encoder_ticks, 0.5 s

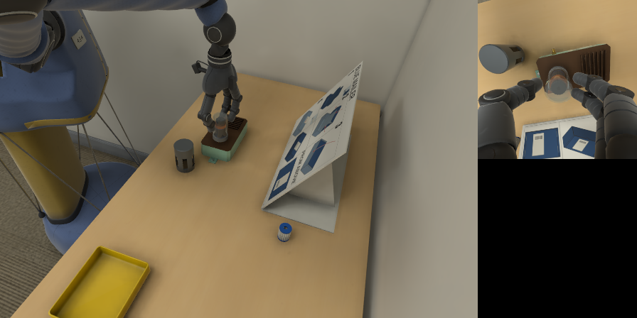R joints -34 127 41 128 -71 23 107, 582 -362 118, 0 0 -100, 67 74 0, 51, tips 0 -37 177, 15 36 178, -15 36 178. Torso joints 499. Base. Camera 524 -1115 686, 12 71 -69, 99 -12 5
1657,3492,2517,3506,1237,2310,3270,51,0,-37,177,15,36,178,-15,36,178,499,0,0,2048

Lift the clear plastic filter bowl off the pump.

1667,3502,2503,3506,1250,2317,3829,32,0,-29,177,15,29,178,-15,29,178,497,0,0,2048
